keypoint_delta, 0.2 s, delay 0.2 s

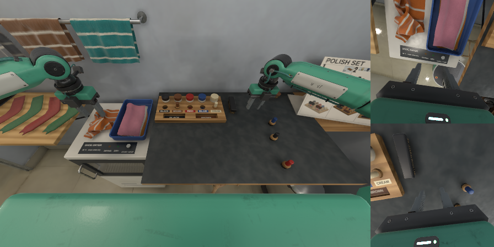R 347 444 456, 0 100 0, 100 0 0, 39. L -380 381 348, 0 100 0, 100 0 0, 58. Base. Head 0 52. Camera 1390, 0 79 61, 100 0 0

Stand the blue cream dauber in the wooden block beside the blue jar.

R567501476500500499500500499 B500500500
